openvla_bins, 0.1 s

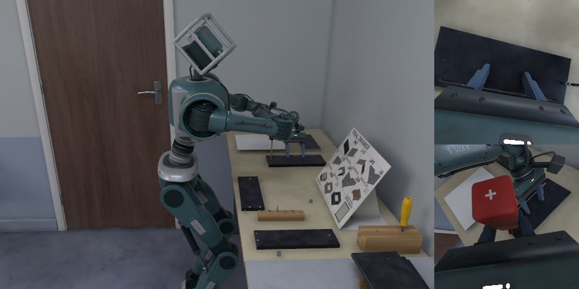R 279 -70 1960, 39 41 82, 85 19 -50, 42. L 412 60 2027, 2 99 -16, -100 2 -2, 70. Base. Camera 829, -1 -93 -36

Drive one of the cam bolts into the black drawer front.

128 123 126 128 128 128 74 128 128 128 128 128 128 162 128 128 128
